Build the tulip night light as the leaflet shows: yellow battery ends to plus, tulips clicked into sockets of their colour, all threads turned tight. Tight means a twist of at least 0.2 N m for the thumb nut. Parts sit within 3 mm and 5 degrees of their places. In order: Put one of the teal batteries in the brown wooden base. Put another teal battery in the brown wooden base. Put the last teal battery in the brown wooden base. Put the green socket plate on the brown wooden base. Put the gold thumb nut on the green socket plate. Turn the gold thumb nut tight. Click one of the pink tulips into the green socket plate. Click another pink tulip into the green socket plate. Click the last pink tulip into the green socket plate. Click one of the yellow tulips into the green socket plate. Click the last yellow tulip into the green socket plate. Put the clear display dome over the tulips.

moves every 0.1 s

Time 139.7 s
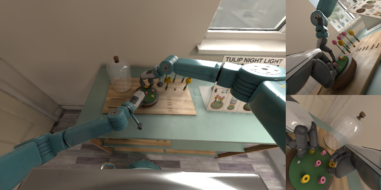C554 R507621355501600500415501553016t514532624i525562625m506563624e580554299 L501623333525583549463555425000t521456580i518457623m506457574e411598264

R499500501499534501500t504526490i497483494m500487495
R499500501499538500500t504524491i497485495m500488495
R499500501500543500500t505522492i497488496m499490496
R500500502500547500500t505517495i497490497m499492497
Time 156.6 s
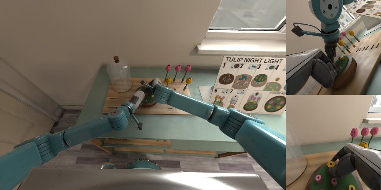C554 R508621355447577536556500583007t512532623i516565626m507545562e583586281 L501623333525583549463555425000t521456580i518457623m506457574e411598265

hold
hold
hold
hold
R501501502500505500500e497500502
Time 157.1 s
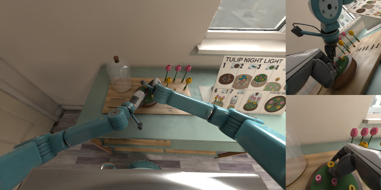C554 R508621355447577536556500583007t512532623i516565626m507545562e582586281 L502623333525583549463555425000t521456580i518457623m506457574e411598265

R501501501500508500500e492502502
R501501501500509500500t514538480
R501501501500509500500
R501501501500507500500
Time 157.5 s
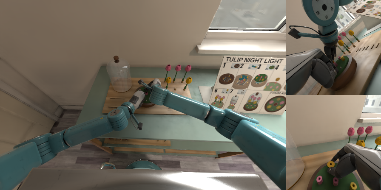C554 R508621354451576541565501576007t512532623i516565626m507545562e579587281 L502623333525583549463555425000t521456580i518457623m506457574e411598265

R501501502500504499500
R501501502
hold
Rt515538480
